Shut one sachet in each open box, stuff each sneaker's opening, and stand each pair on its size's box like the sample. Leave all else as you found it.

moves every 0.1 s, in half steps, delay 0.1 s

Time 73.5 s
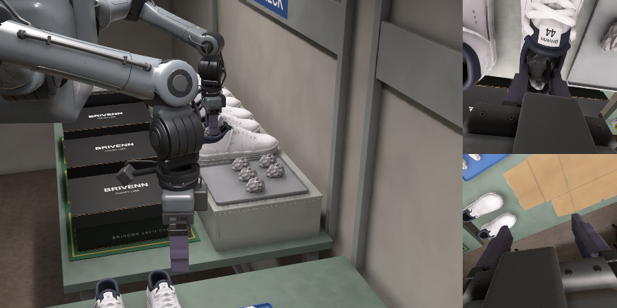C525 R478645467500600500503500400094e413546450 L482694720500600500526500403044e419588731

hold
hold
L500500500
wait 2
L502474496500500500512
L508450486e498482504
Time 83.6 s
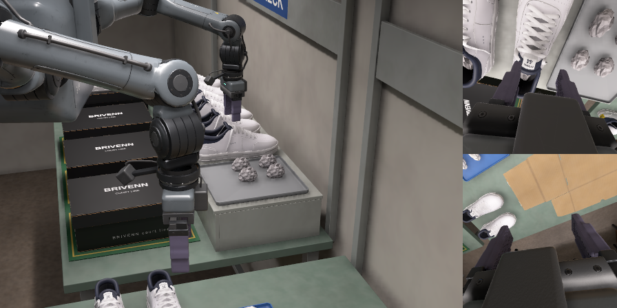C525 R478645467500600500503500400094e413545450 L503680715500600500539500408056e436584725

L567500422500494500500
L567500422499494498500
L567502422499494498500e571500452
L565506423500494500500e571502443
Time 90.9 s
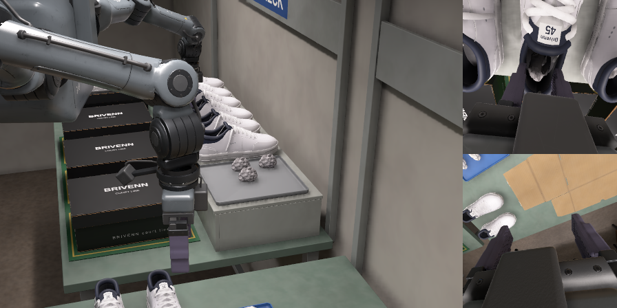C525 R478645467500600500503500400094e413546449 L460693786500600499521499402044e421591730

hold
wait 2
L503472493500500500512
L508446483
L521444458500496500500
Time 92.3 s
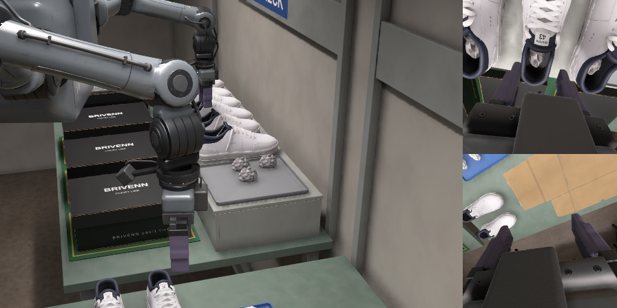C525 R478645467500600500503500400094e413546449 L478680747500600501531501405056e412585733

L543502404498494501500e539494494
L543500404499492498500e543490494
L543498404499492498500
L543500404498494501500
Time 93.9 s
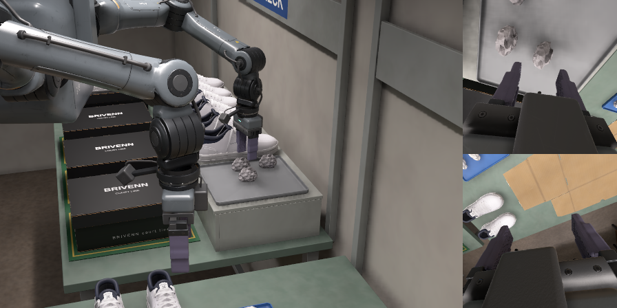C525 R478644467500600500503500400094e413546449 L511697674500600500547500412056e457593710

L498510501
hold
L501498502502498499500
hold
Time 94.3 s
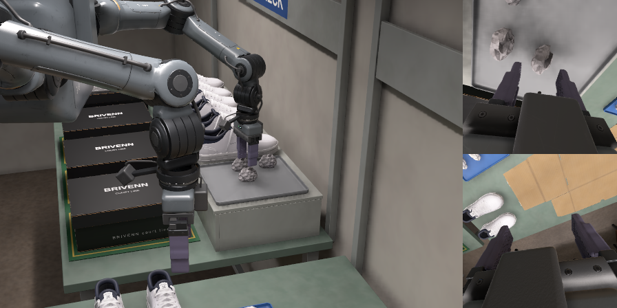C525 R478645467500600500503500400094e413546449 L511699675500600500547500412056e457593710

L500500500500500500500
L500502500500502500500
L500506500500510500500
L501514497500520500500
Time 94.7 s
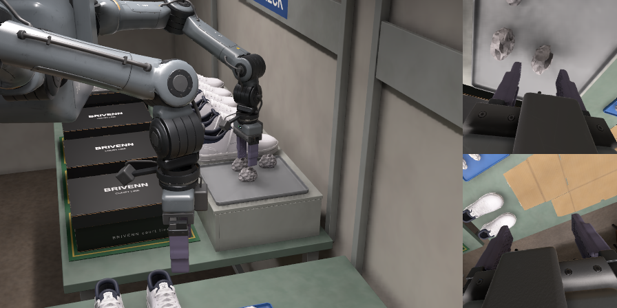C525 R478645467500600500503500400094e413546449 L511699675500600500546500411056e458594710

L501526497500526500500
L499536498500528500500
L499540498500520500500
L500538500500510500495
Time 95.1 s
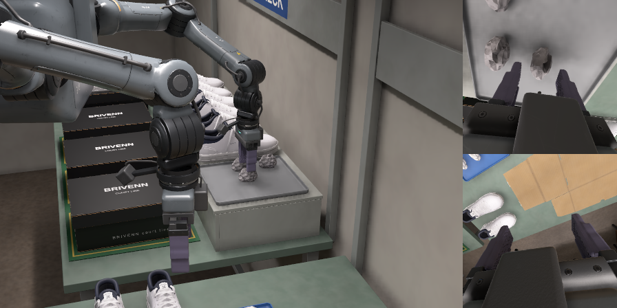C525 R478645467500600500503500400094e413546449 L511706674500600500528500404056e459597708

L500526500
L500512500
hold
hold
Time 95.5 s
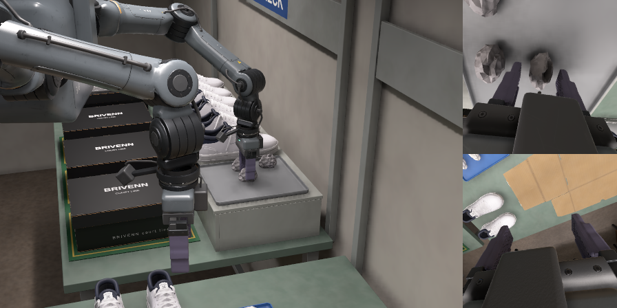C525 R478645467500600500503500400094e413546449 L511710674500600500526500403056e460599706

hold
hold
hold
L500500500500500500495
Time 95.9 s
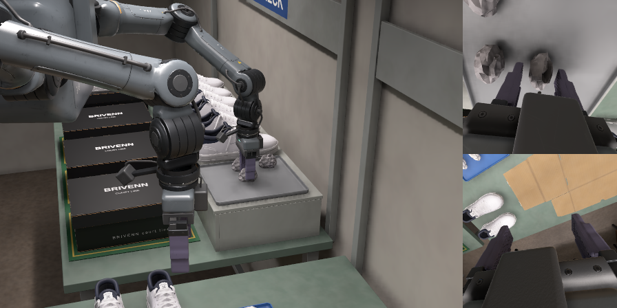C525 R478645467500600500503500400094e413546449 L511710674500600500526500403051e460599706

hold
L500500500500500500495
hold
L498500501500500500495
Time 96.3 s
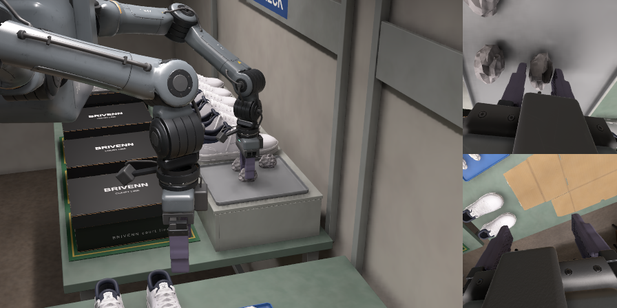C525 R478645467500600500503500400094e413546449 L511710674500600500526500403041e460599706

hold
L500500500500500500494
hold
hold
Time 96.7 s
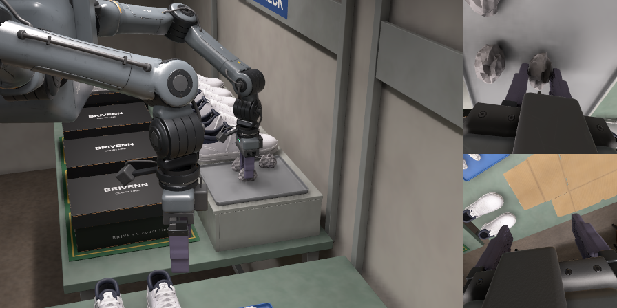C525 R478645467500600500503500400094e413546449 L511710674500600500526500403034e460599707

hold
L500476500e499482506
L500448500e494468513
L502426503e490460518
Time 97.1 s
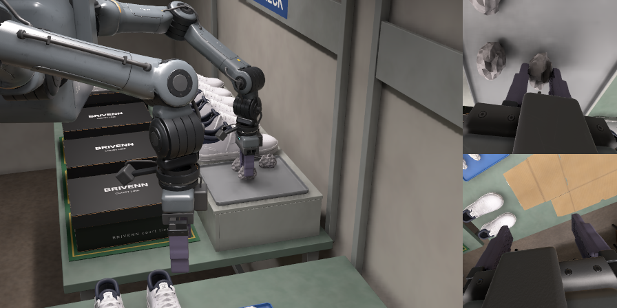C525 R478644467500600500503500400094e413546449 L511705674500600500526500403034e459595708

L500416500
L500408500
L500406500
L500412500
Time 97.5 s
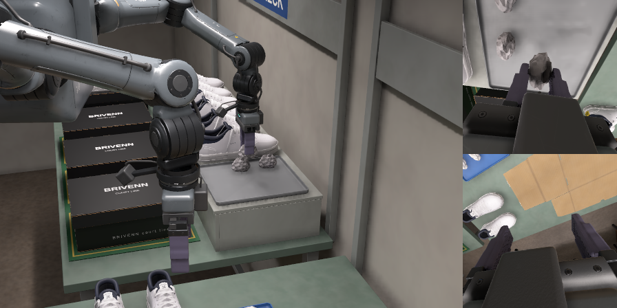C525 R478645467500600500503500400094e413546449 L511685674500600500526500403034e456586712

L500422500e492462510
L500438500e497456502
L500456500e499462498
L500478500e501480497
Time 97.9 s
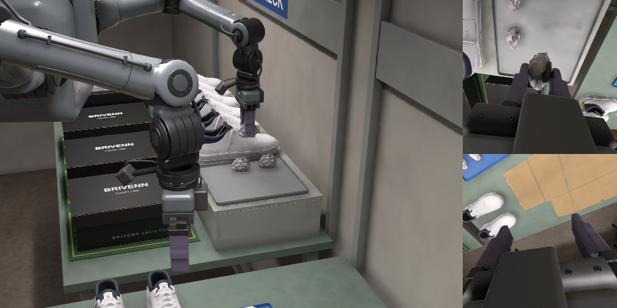C525 R479645467500600500503500400094e413546449 L511671674500600500526500403034e454578714

hold
hold
hold
B500501500
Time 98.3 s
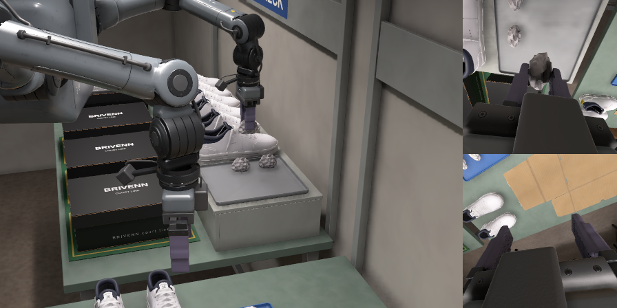C525 R478645467500600500503500400094e413546449 L511670674500600500526500403034e454577713

B498507500
L500500500 B495518500
B491530499
B487541499
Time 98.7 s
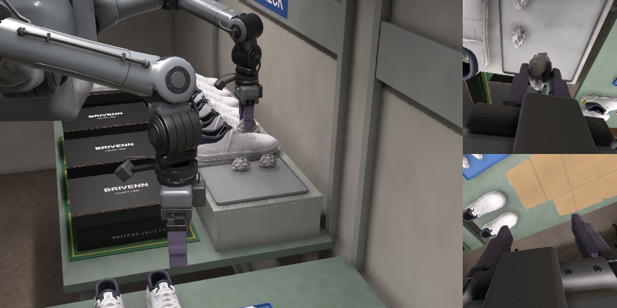C525 R476644474500600500503500400094e410546457 L509670681500600500526500403034e452577720

B485550499
B483556499
B483559499
B483558498
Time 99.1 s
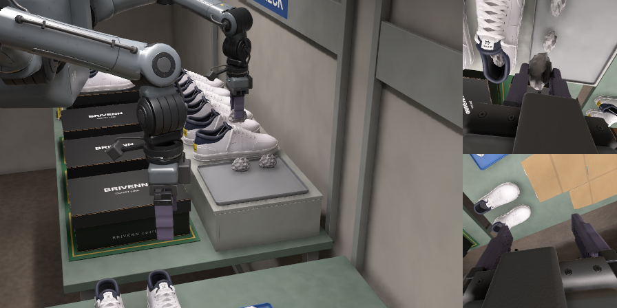C525 R468645498500600500503500400094e402546480 L501670705500600500526500403034e444577744

B484555498
B485550499
B487542499
B490532499
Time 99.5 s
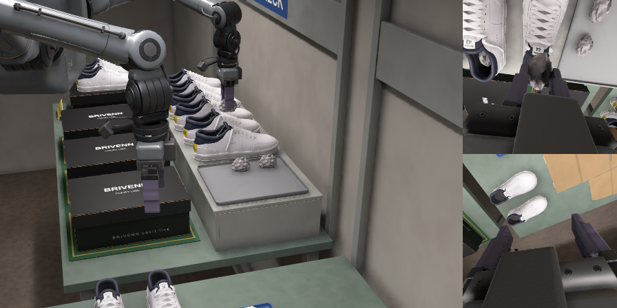C525 R460645520500600500502500400094e394546502 L494670727500600500525500403034e438577766

B494520500
hold
hold
hold
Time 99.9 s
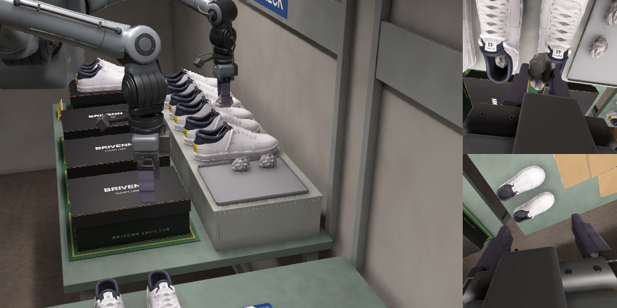C525 R458645525500600500502500400094e392546507 L492670731500600500525500403034e436577771

hold
hold
hold
L487502527
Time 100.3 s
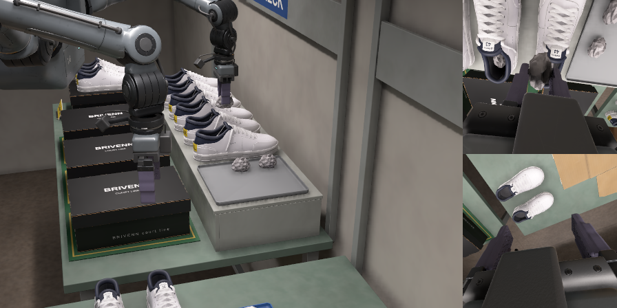C525 R458645524500600500502500400094e392546507 L492670731500600500525500403034e436577771

L474502557
L462504579
L457504589
L454504596500498500500
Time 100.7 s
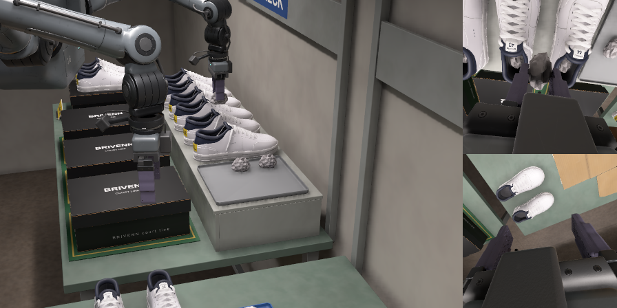C525 R458645525500600500502500400094e392546507 L485671747500600500525500403034e424579780

L455504597
L455504597e429504531
L452506597e430504528
L454504596e436508519
